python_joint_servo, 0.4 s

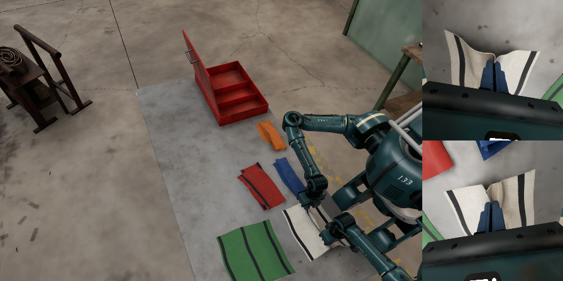R joints 88 32 -99 117 84 -82 -4, 364 -82 49, 0 0 -100, -100 0 0, 2. L joints 88 34 -99 118 84 -82 -6, 364 94 50, -1 -1 -100, 100 -1 -1, 2. Torso joints 339. Base. Camera 952 359 1319, -19 -59 -78, -94 34 -3
right.servo_j([1.539, 0.561, -1.729, 2.050, 1.467, -1.427, -0.073])
right.gripper.move(0.002)
left.servo_j([1.535, 0.602, -1.724, 2.065, 1.469, -1.426, -0.112])
left.gripper.move(0.002)
torso.move(0.339)
base.move(0.000, 0.000, 0.000)

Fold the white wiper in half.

right.servo_j([1.606, 0.576, -1.658, 2.145, 1.561, -1.501, -0.003])
right.gripper.move(0.000)
left.servo_j([1.611, 0.621, -1.662, 2.165, 1.568, -1.494, -0.043])
left.gripper.move(0.001)
